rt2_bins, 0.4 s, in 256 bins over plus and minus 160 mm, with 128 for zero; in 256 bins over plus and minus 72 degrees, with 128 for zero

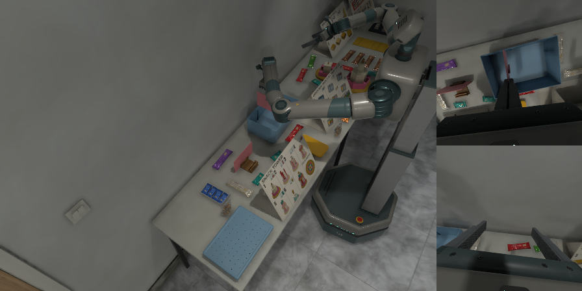R 615 -393 387, 76 -10 -64, -14 -99 0, 128. L 672 106 262, -1 1 -100, -19 -98 0, 2. Base. Camera 75 1438 1560, 40 -51 -76, -85 -52 -10

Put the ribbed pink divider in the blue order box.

0 128 128 128 128 128 128 0 129 122 116 128 128 132 255 128 128 128
